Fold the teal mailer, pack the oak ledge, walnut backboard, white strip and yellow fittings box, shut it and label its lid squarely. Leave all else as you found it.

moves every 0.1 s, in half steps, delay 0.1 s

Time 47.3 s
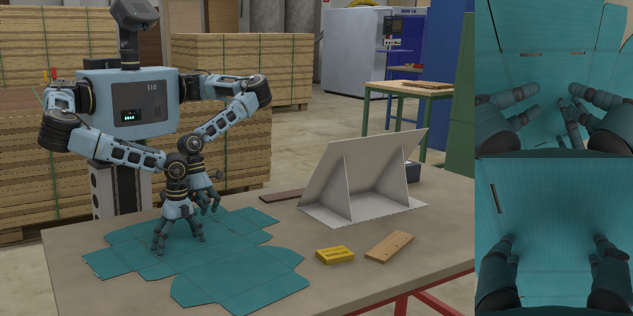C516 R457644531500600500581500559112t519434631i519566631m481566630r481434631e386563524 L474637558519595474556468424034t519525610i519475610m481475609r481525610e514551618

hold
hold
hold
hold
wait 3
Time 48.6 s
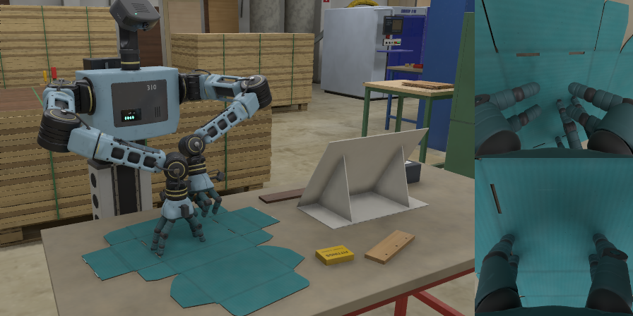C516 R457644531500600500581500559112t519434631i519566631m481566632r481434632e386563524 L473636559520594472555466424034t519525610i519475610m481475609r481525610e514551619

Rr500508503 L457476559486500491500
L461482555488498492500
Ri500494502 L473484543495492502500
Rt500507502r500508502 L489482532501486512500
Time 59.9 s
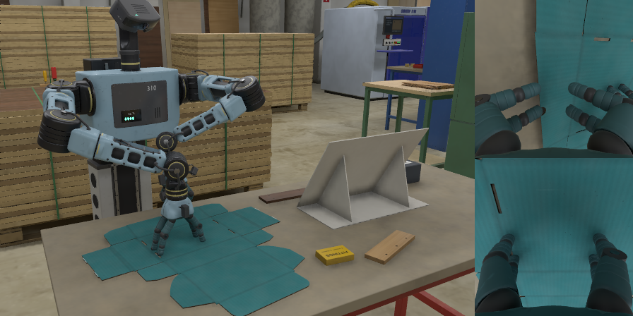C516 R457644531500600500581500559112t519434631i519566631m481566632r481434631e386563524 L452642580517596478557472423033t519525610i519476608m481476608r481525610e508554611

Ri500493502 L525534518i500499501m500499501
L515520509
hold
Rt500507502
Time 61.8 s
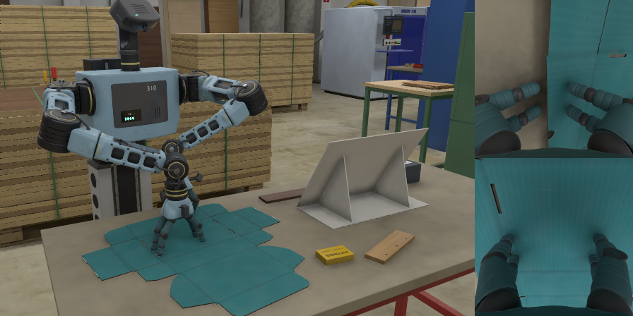C516 R457644531500600500581500559112t519434631i519566631m481566631r481434631e386563524 L456647583516596478557472423034t519525610i519475609m481475609r481525610e510555613

L517502483
L513490486496500498500
L510474487492502494500
L513448482484502488500
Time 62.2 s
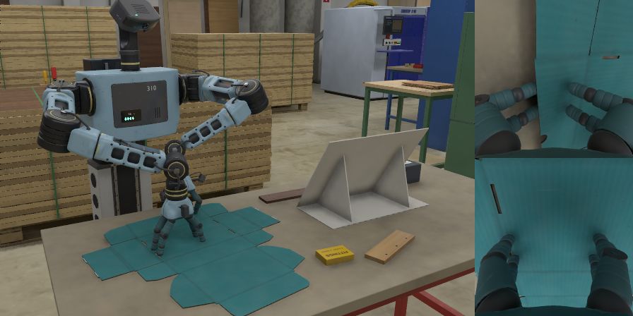C516 R457644531500600500581500559112t518434631i519566631m481566631r481434631e386563524 L458646581517596476557471423034t519525610i519475610m481475610r481525610e511554614

Rt500506503 L520430472479500484500
L535428453479500484500e502446505
L549440432484500488500
L563464412497500496500
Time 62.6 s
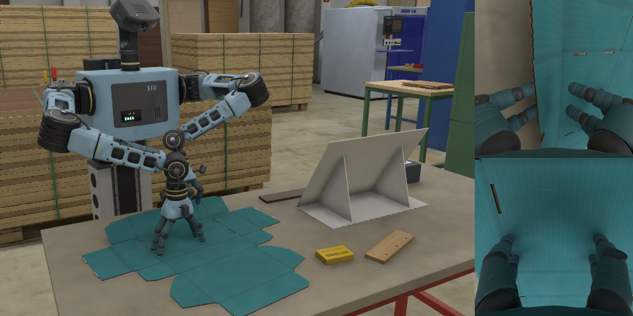C516 R457644531500600500581500559112t518434631i519566631m481566631r481434631e386563524 L463635575525591466553458427035t519525610i519474610m481474610r481525610e511547615

L570488402508500506500m500502499
L568512406515500511500i500502499
L559526417516500514500
L545530437513500510500m500501499
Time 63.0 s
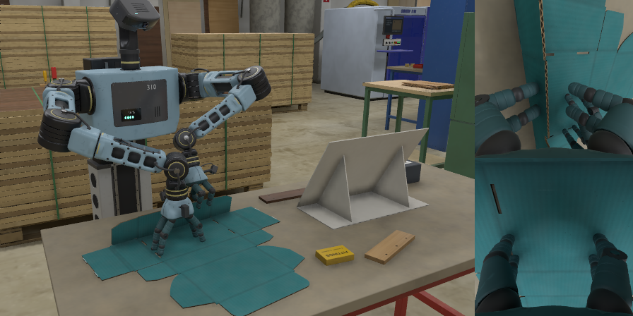C516 R457644531500600500581500559112t518434631i519566631m481566631r481434631e386563524 L472635561521594472555465424034t519525610i519474610m481474610r481525610e513545617

Rt500506502 L531526457
L518518475
hold
Lm500501500
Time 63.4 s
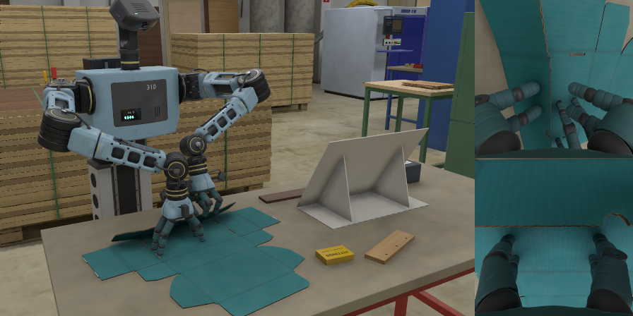C516 R457644531500600499581500559112t518434631i519566631m481566631r481434631e386563524 L475637558519595475556469423034t519525610i519474610m481475609r481525610e512547617

hold
R496530503 Li500502499
Rt501506501
hold
hold
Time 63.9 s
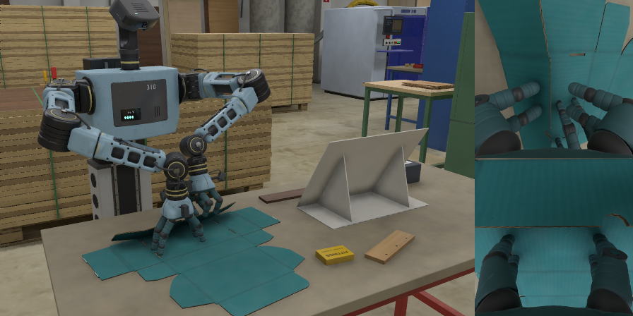C516 R457644531501600499581500559112t518434631i519566631m481566631r481434631e386563524 L475637558518595475556469423034t519525610i519474610m481475609r481525610e512547617

hold
L507508490
Rt500506503 L501500498496500498500
L492490512495500497500m500501501
L477480531490500493500i500502499
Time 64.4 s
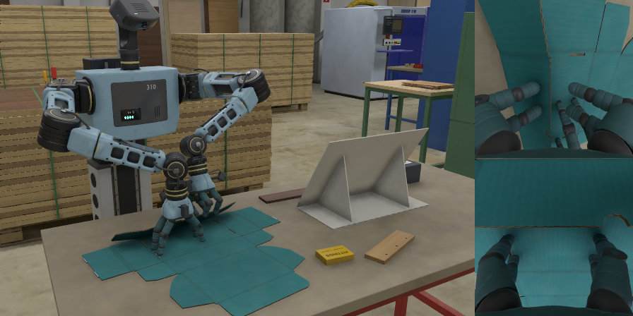C516 R457644531501600500581500559112t519434631i519566631m481566631r481434631e386563524 L475637558519595475556468423034t519525610i519475609m481475609r481525610e513546617

R495530502 L463476551486500491500
Ri500492502 L457478559485500489500i500500501m500500501
R495528502m500494503 L460484557488498492500i500499501m500499501
L473484543495492502500e499488502
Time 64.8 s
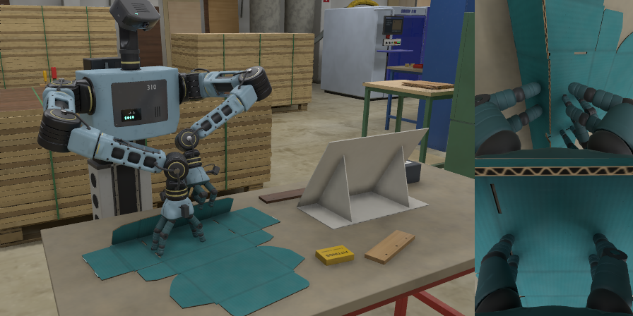C516 R457644531500600500581500559112t519434631i519566631m481566631r481434631e386563524 L471633564523592469554461425033t519525610i519476609m481476610r481525610e513544618

L488482530501486512500e510486516
L504478520507478523500e523488535
Ri500493503m500494502 L516478514512474530500m500500499
L523476507514470535500
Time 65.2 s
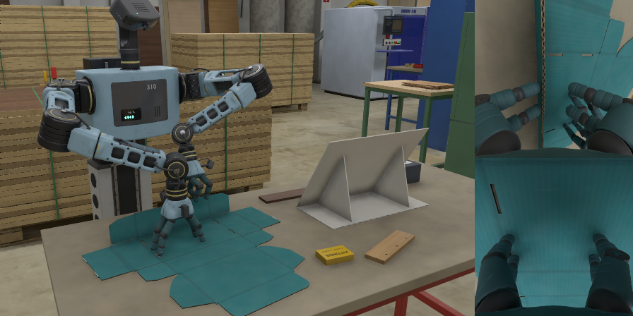C516 R457644531501600500581500559112t519434631i519566631m481566632r481434631e386562524 L468630570521592468560462430034t519525610i519475610m481475610r481525610e514543620

Rt500507503 L530478503514468535500
L541484497509464533500
L553492491505462531500
L561496487500458529500
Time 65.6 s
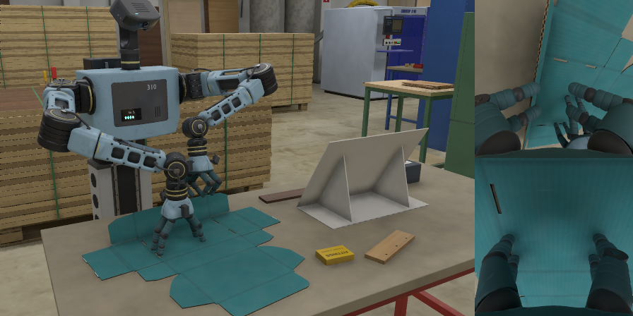C516 R457644531500600500581500559112t519434631i519566631m481566631r481434631e386563524 L473627571507597478579482442034t519525610i519475610m481475609r481525610e521543632

L567498485498458528500
L567500485497456525500
L567500485497456525500
Rt500507502 L567502485497456525500
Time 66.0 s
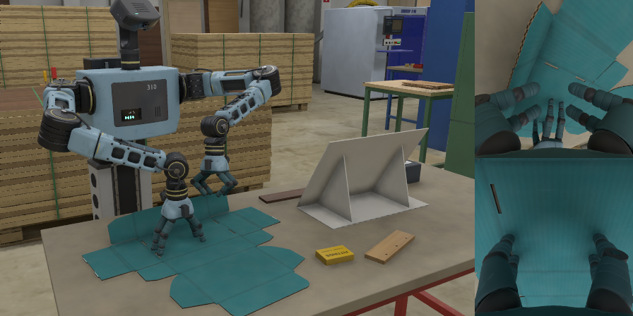C516 R457644531500600500581500559112t519434631i519566631m481566631r481434631e386563524 L483626569496597478592495462034t519525610i519475610m481475609r481525610e525546641

L567502485499456526500
Rm500495501 L566506482502456525500
Ri500494502 L564510477502456525500
Ri500494503r500508503 L560518471506456525500
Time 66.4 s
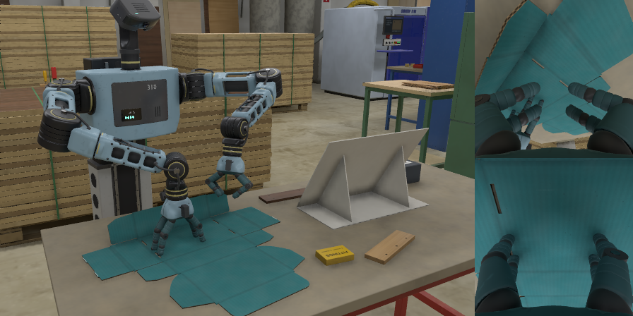C516 R457644531500600500581500559112t519434631i519566631m481566631r481434631e386563524 L492626567489596476598507483034t519525610i519475610m481475609r481525610e527548646

L560522466508458526500
L558526461511458525500e497518479
L556526460511458525500
Ri500493502m500495502 L557528458511458525500
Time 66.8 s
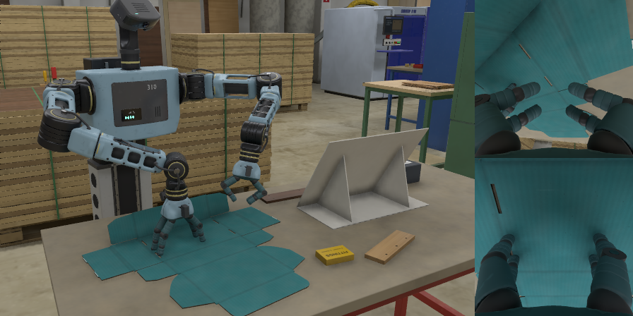C516 R457644531500600500581500559112t519434631i519566631m481566631r481434631e386563524 L503630562480595476597523510034t519525610i519475610m481475609r481525610e526552644

L556528460511458525500
L556528460511458525500
Rm500494503 L555528462511458523500
L553526463510460522500
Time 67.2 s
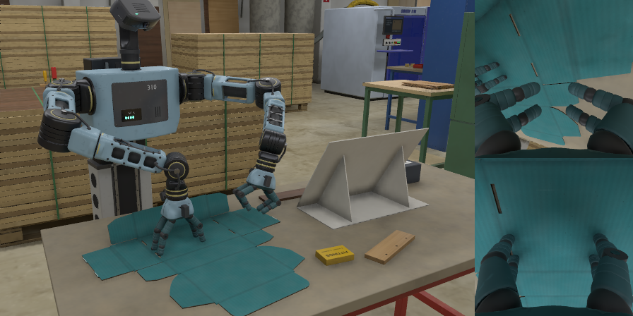C516 R457644531500600500581500559112t519434631i519566631m481566631r481434631e386563524 L511634556473593477589533531034t519525610i519475610m481475609r481525610e525556640

L546524468509464519500
Ri500493503 L534518474505472513500
L524514482505482509500
hold
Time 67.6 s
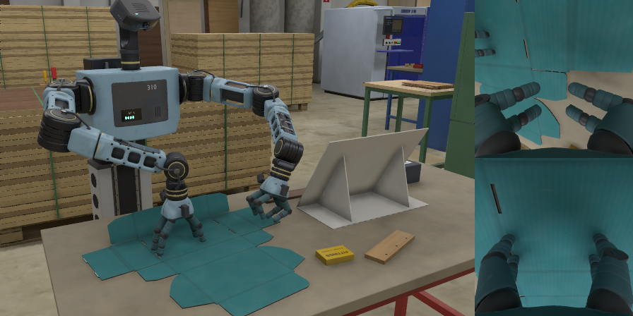C516 R457644531500600500581500559112t519434631i519566631m481566631r481434631e386563524 L518637551467591476576541550034t519525610i519475610m481475609r481525610e523561634

Rr500508502
L502502496500498500500
hold
hold
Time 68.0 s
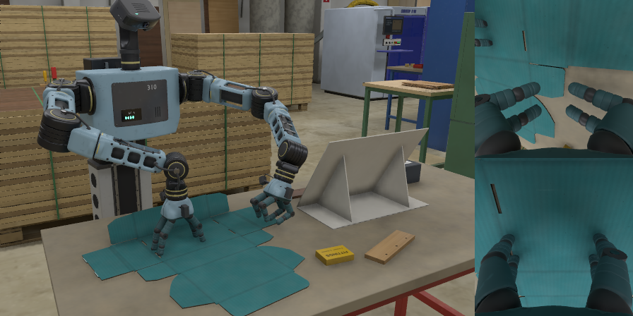C516 R457644531500600500581500559112t519434631i519566631m481566631r481434631e386563524 L520638550466591475573542553034t519525610i519475610m481475609r481525610e522563633

Rt500506503
Ri500492502 L498506499
L495518497
Rr500507503 L492530494
L488538492e490514484
L489538490
